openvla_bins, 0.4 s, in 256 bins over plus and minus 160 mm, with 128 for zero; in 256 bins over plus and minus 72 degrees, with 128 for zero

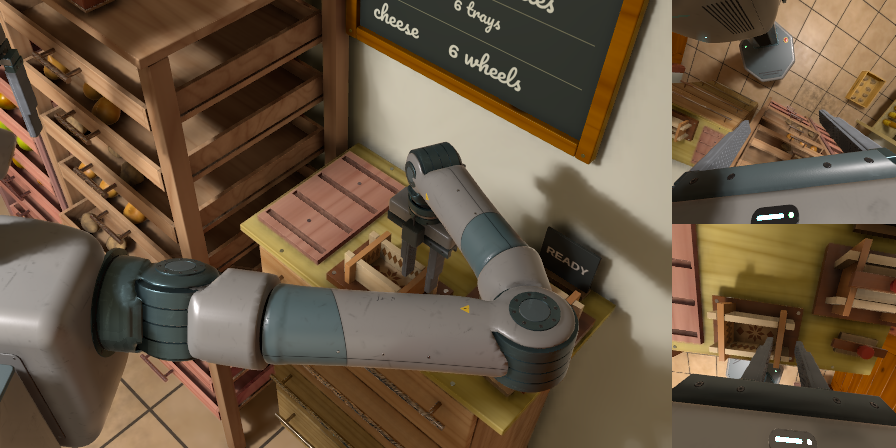R 148 92 1320, 0 68 73, 71 51 -48, 41. L -519 -152 1121, 0 68 73, -99 -9 9, 128. Base. Camera 1128, 0 -68 -74

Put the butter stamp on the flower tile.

176 163 95 128 131 131 107 128 128 128 128 128 128 255 128 128 128
